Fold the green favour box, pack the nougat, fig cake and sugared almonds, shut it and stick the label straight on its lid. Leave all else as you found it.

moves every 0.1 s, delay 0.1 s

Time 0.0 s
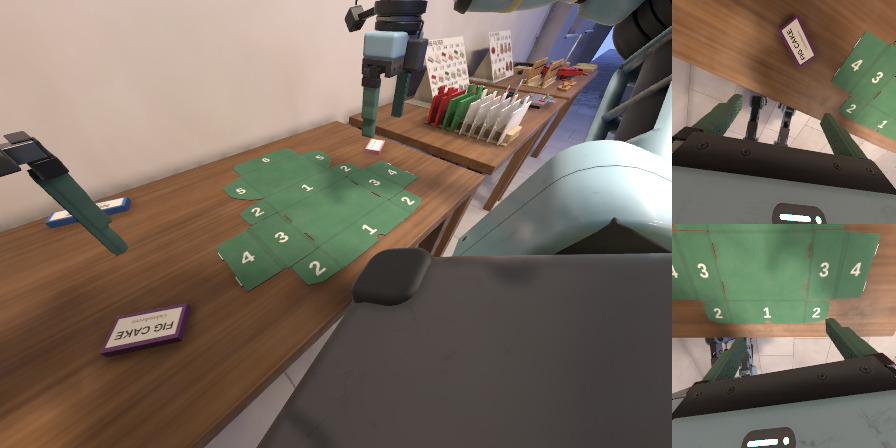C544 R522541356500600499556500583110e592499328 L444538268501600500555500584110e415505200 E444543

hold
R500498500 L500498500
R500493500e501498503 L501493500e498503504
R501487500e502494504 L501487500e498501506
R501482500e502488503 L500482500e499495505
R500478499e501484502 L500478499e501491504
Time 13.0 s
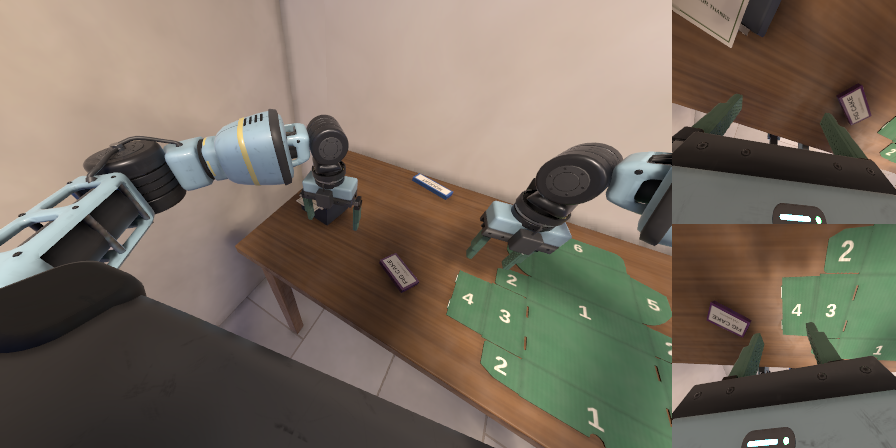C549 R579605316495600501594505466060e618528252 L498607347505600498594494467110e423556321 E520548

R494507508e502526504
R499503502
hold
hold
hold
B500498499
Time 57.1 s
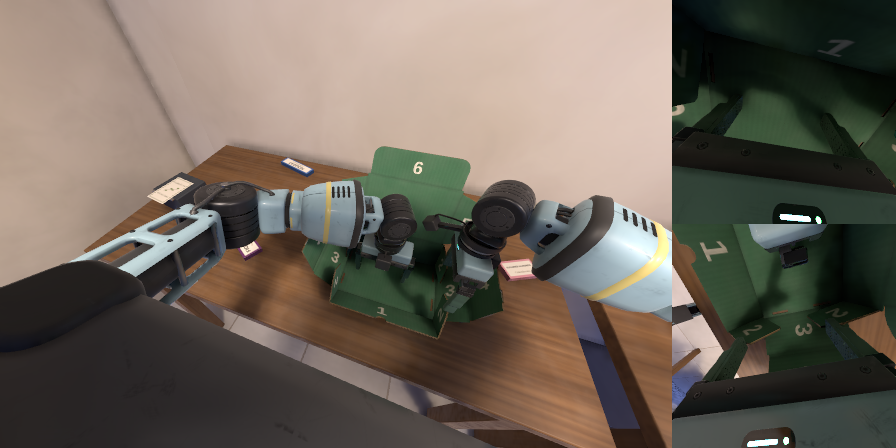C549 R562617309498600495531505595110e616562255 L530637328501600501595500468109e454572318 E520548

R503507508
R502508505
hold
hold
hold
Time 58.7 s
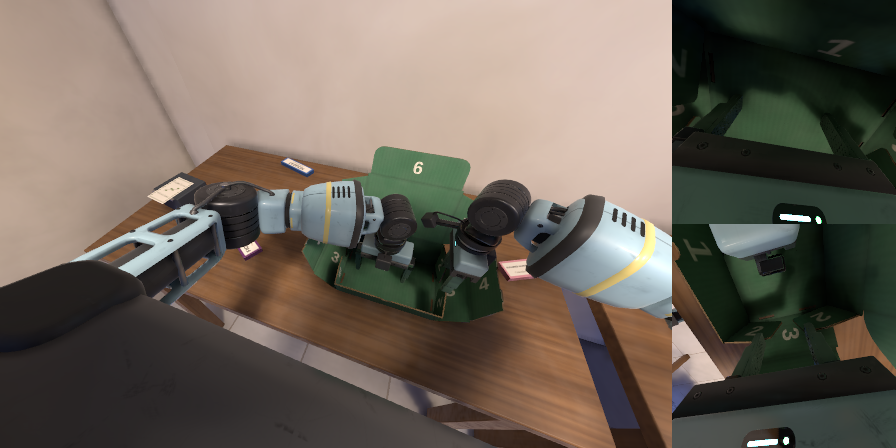C549 R563620313499600498531502595038e615563256 L530637328501600501595500468109e454572319 E520548

R499519502499500500474
hold
hold
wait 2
L498498499499500501460
L497484499499500501460
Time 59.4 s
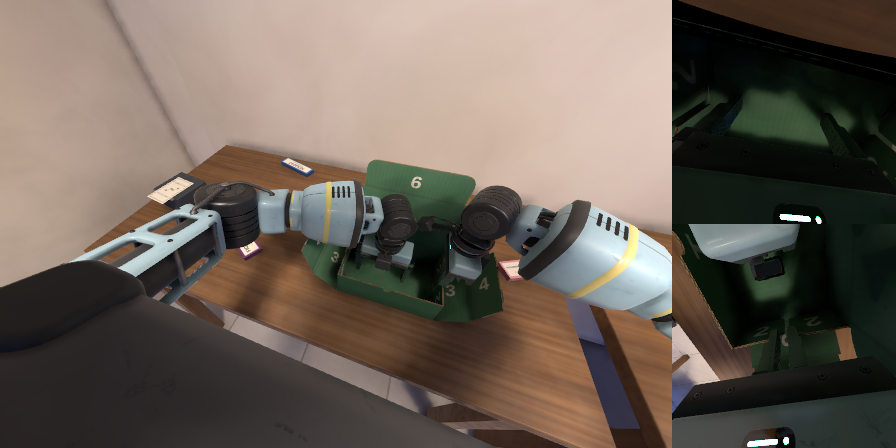C549 R563622313499600498531503595012e614565257 L530637328501600501595500468109e454572319 E520548

L498463499500499500460
L497449499500499500470e495472509
Re501500499 L496446499
L493447500
L481455505499499499500
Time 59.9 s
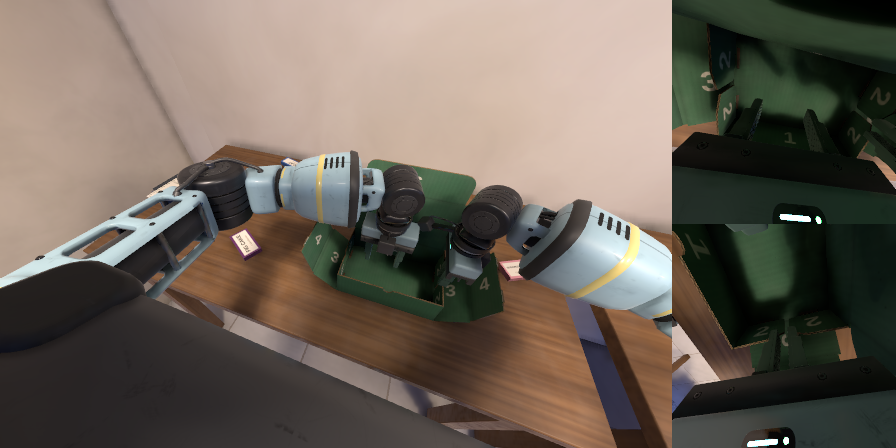C549 R562622313499600497531503595012e614563256 L527614326500600500595500469058e450559322 E520548

L468467510499499498500
L457482514498500496500
L452494517498500495500
L450500518498500496500
L449501517498500496500e446500491
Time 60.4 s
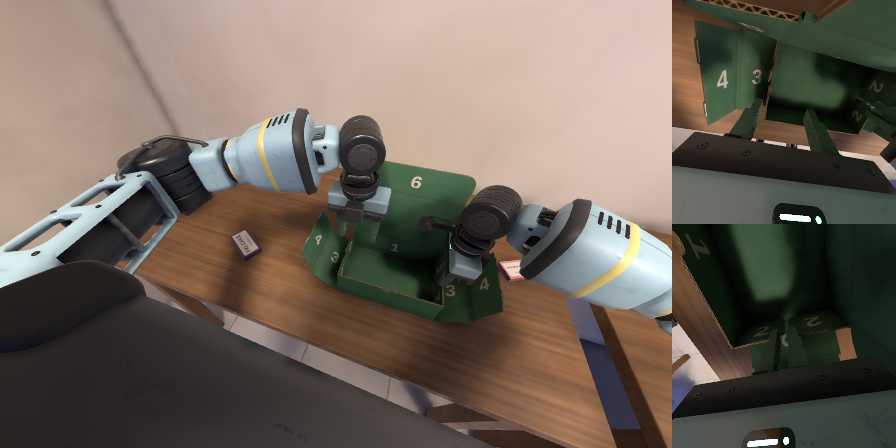C549 R563622313499600497531503595012e614563256 L507601332507600498595493470058e425557322 E520548

L449501518498500495500e446499487
L450502518497500495500e449499484
L452508516496500492500
L458515515495500487500
L472528510492500480500
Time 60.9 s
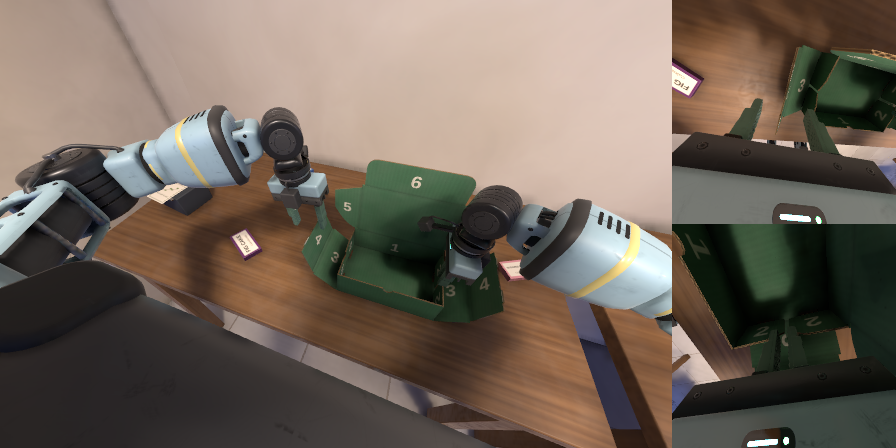C549 R562622313499600497531503595012e614563256 L479603341520598494593479470058e396558312 E520548

L489537504491500476500
L509530497493500480500
L525516493496500486500
L536502489498500493500
L540492488e520502513
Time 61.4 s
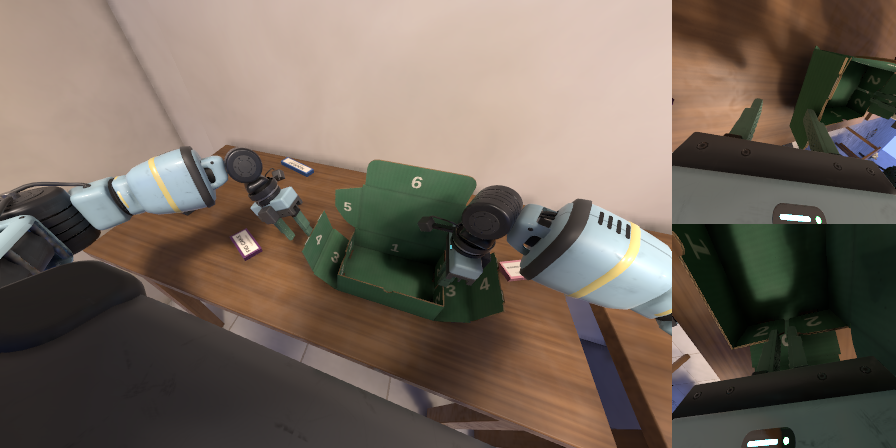C549 R563622313499600497531503595011e614563256 L481616341551584483580446474058e391567306 E520548

L542490487501500503500
L541495487502500505500
L541503487501500504500
L538509488501500503500
L529513492506500509500
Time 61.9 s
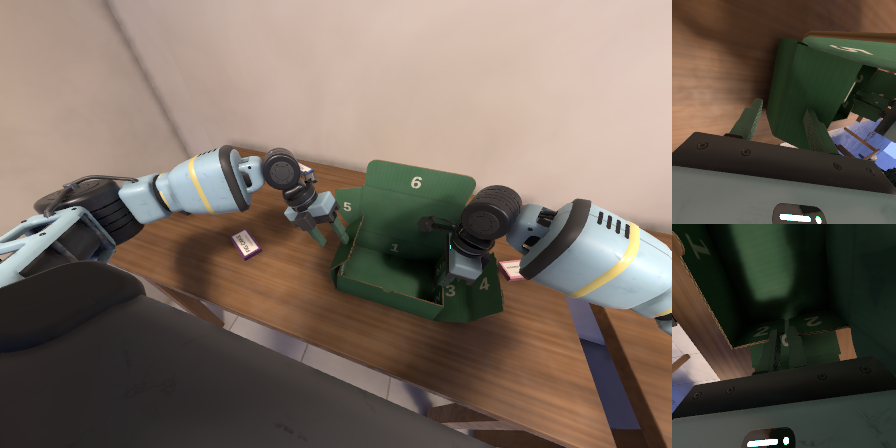C549 R563622313499600497531503595011e614563257 L503613334547587485582450473058e408569315 E520548

L517515497511499516500
L510514501516498517500e530490511
L505514504519498515500e525491509
L502515506522497512500e519496505
L499518507523496509500e515503502
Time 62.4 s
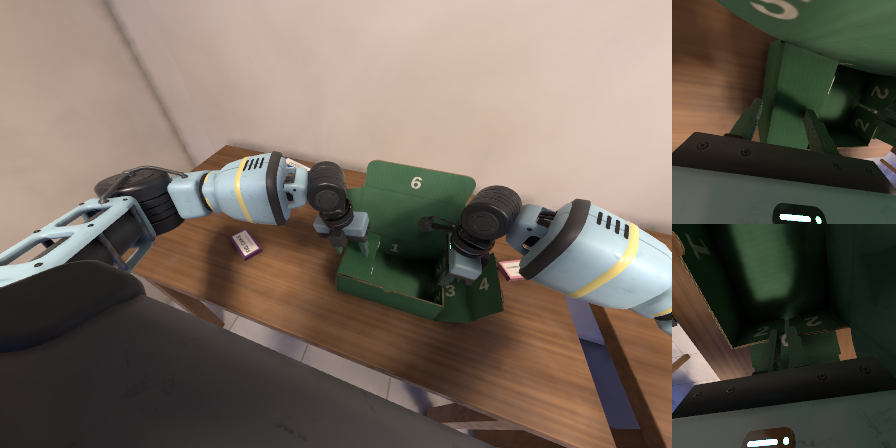C549 R562622313499600497531503595011e614563257 L511620333523597510593481467058e422566320 E520548

L495520508524496505500e508507500
L492523509522497503500
L493522507516498501500
L496519504509499499500
L498512502504500499500
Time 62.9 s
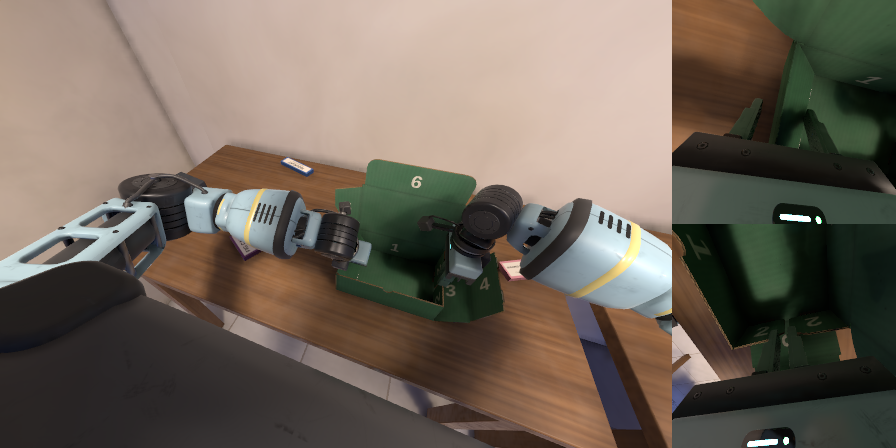C549 R562622313499600497531503595012e614563256 L508630336515588546595500469059e424571319 E520548

hold
hold
L499502501
L499502501500500501460
L499502501500500501460
L499502501500500501460
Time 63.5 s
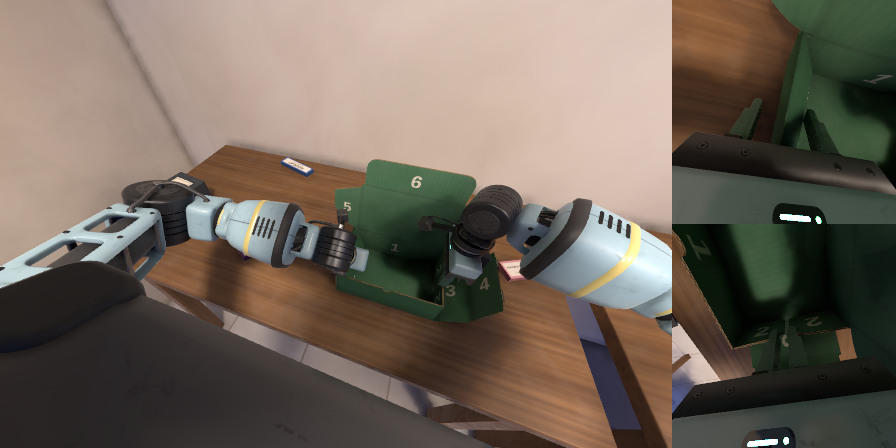C549 R562622313499600497531503595012e614563257 L508632335516587547595499468045e424572319 E520548

L497502503500499501463
hold
hold
L501502502
L501508502
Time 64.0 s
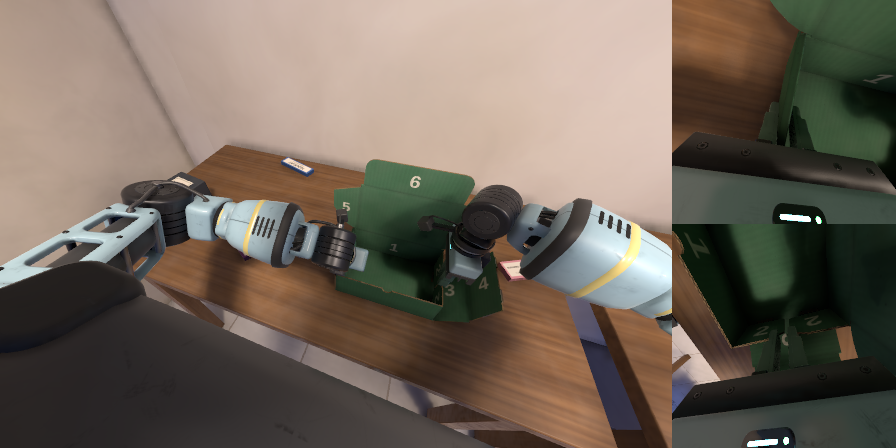C549 R562622313499600497531503595012e614563257 L507632336515587547595500469015e424572319 E520548

L502514501
L502519501
L503523500
L503523500
R501508501
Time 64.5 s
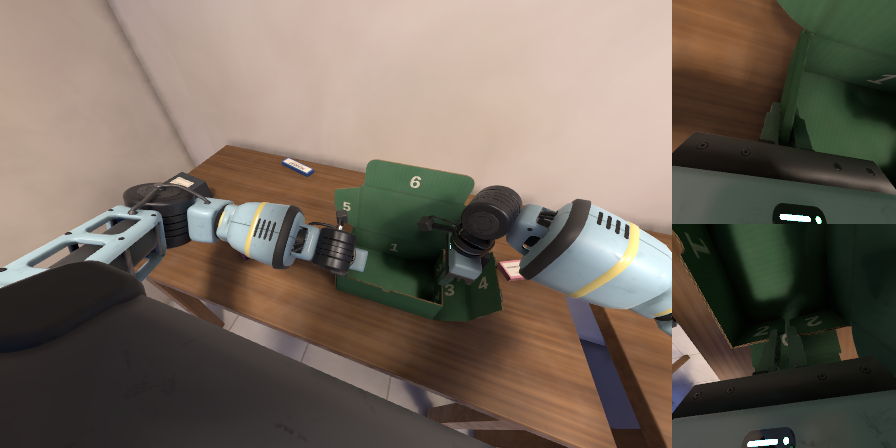C549 R563622314499600498531502595011e614564257 L507634337514587547595500470012e424573319 E520548

R502503503501500500500
R502496504502500500500
R503487502
R503480500
R502481500501500499500
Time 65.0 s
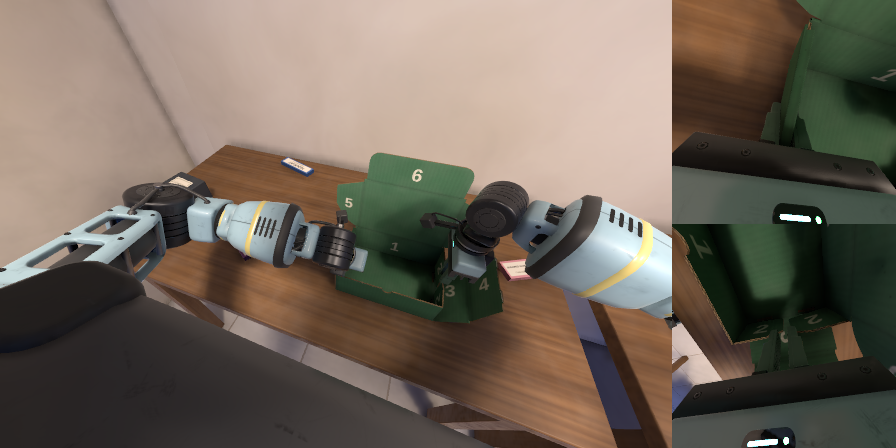C549 R563617313499600499531501595012e616561256 L507634336514588546595500470011e424573319 E520548

R502487500
R502494501 L503518501502500499490
hold
hold
hold
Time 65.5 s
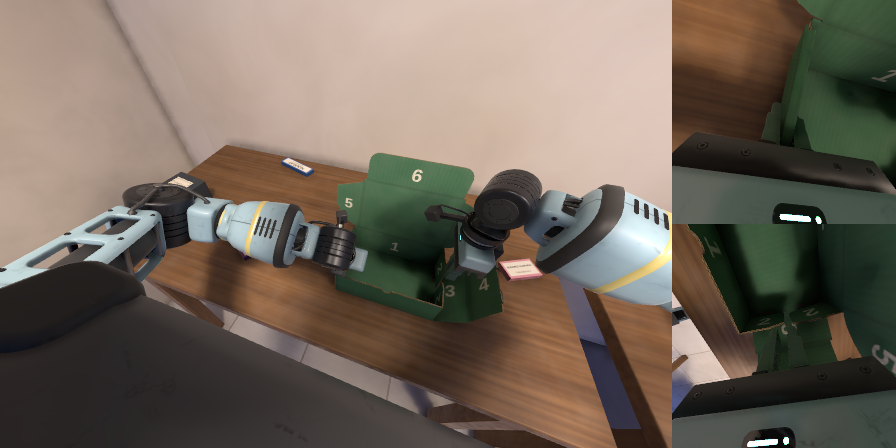C549 R563613312500600500531500595012e616559256 L507634336514588546595500470010e424573319 E520548

hold
L504518501502501499504
hold
R502502503
hold
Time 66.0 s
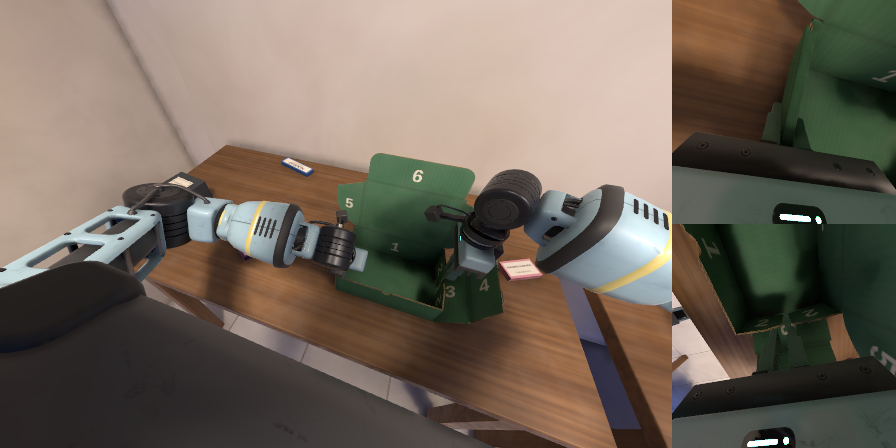C549 R563613313500600500531500595012e616560256 L507634336515588546595500470009e424573319 E520548

hold
hold
R501501502
hold
hold
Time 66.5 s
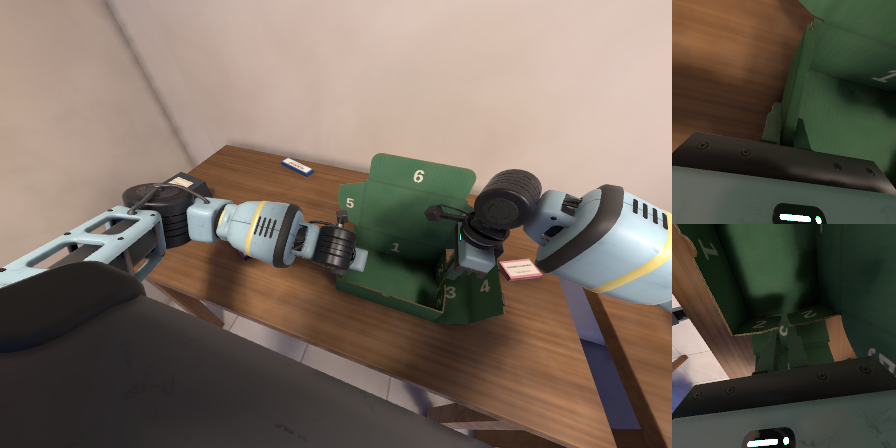C549 R563613313500600500531500595012e616560256 L508634336515588545595500469010e424573319 E520548

hold
hold
hold
hold
hold
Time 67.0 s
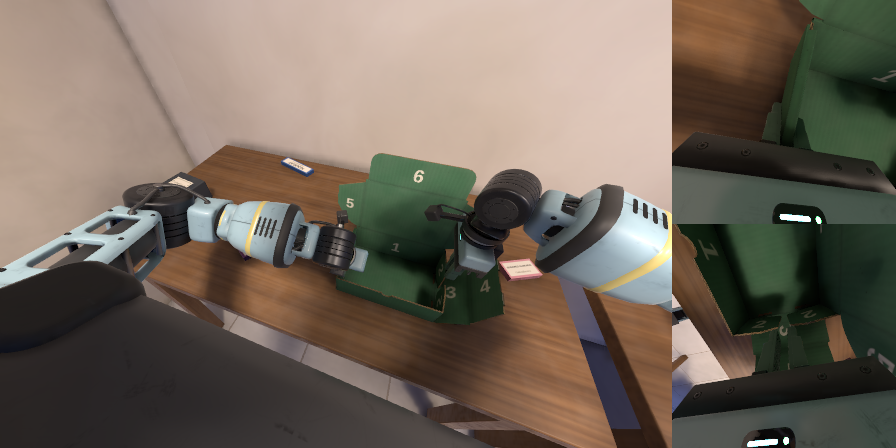C549 R563613313500600500531500595012e616560256 L508634336515588545595500469010e424573319 E520548

hold
hold
hold
hold
R500496500500508501540 L501512501
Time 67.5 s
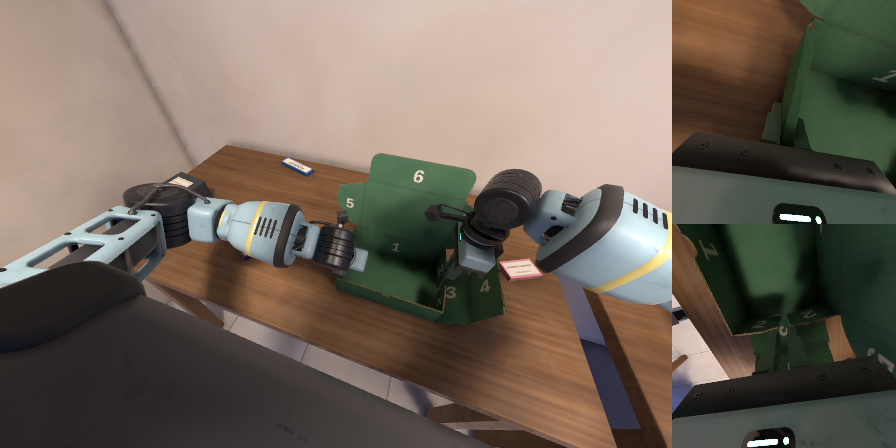C549 R563613313500600500531500595012e616560256 L508634336515588545595500469010e424573319 E520548

R500490498499518501540 L500508500e500501499
R500485496499526500539 L500507500
R500483495500531500500
R503484493499533500500e505492496
R508486493499533501500e508492493
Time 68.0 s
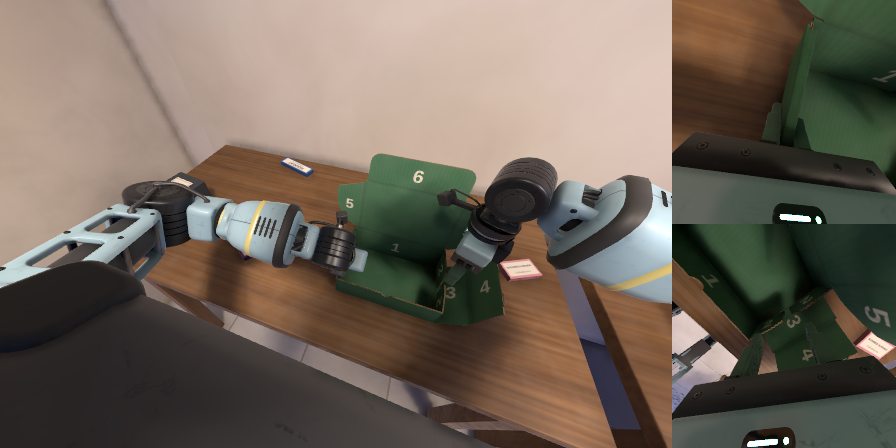C549 R563606310500600500572500569057e617557254 L507634336515588545595500469010e424572318 E520548

R522490491498532504500e516497481 L500506500
R537495487497532507500e524500469
R546498486497532508500
R548501486497532508500
R545504488498531509500
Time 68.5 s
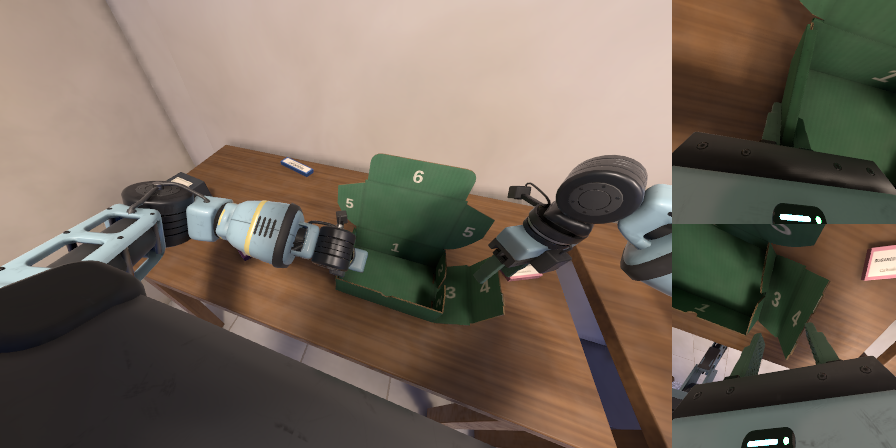C549 R583602303488599500598512515057e629556238 L507634336515588545595500469010e424572318 E520548

R541510490499529511500
R534518494501526516500
R523526498503522521500
R506532503505515521500
R489532508506508518500e500516487
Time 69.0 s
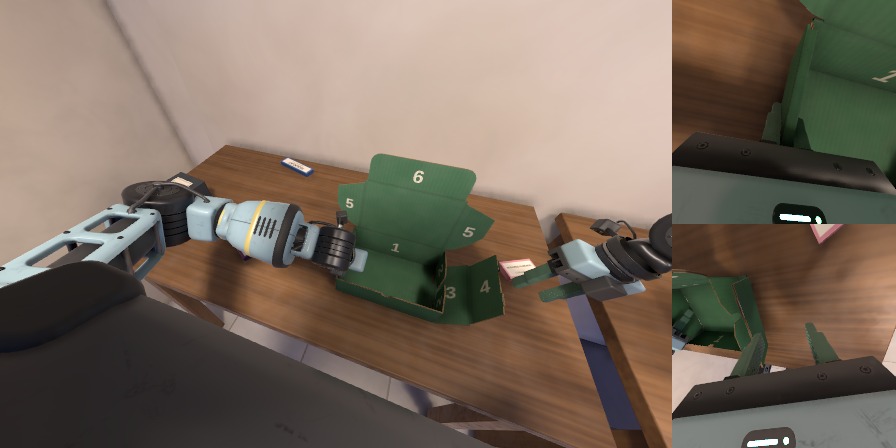C549 R597613301459590513586543473057e636563218 L507634336515588545595500469010e424572318 E520548

R475516511504503513500
R467499512502501507500
R462489513
R462488514
R461492514499500498500
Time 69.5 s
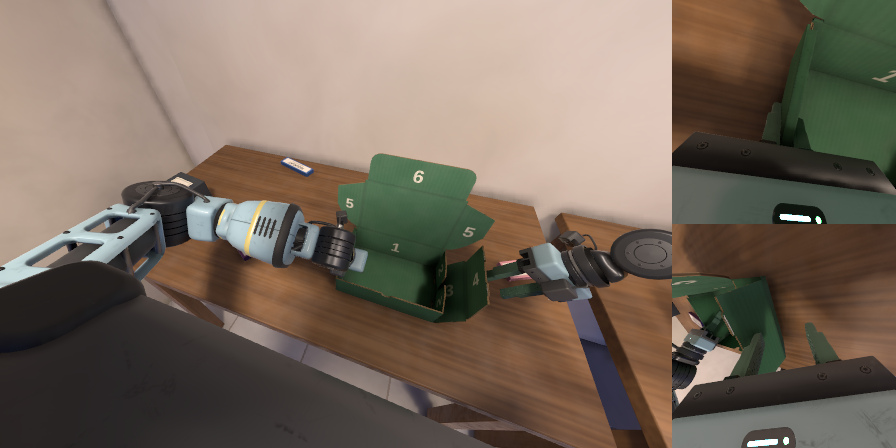C549 R580614307449584518579554472057e633567224 L507634336515588545595500469010e424572318 E520548

R460499514498500496500
R461505514498499495500e486501531
R465510513498500494500
R476514509499500488500
R487515506500501481500
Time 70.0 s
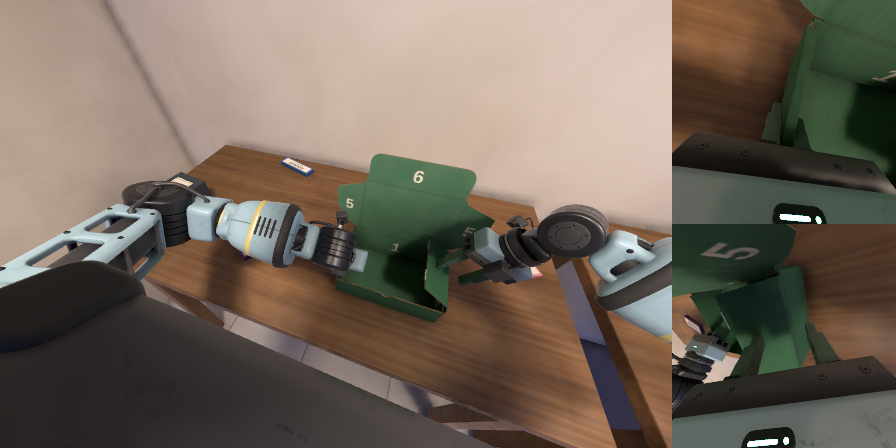C549 R561617314460591515586542471057e625568240 L507634335515588545595500469010e424572318 E520548

R494514505503502477500
R498514505507502477500
R502515505510503479500
R505517504512504480500
R509520503514504482500
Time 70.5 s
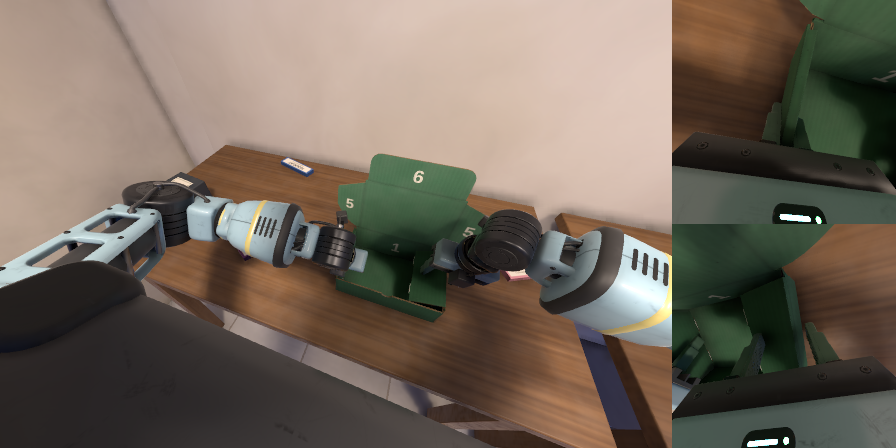C549 R560624316500595530595510470057e619567249 L507634336515588545595500469010e424572318 E520548

R511522501515504484500e497510499
R510521500512502490500e499510497
R506517501507501495500
R504512500503500498500
hold
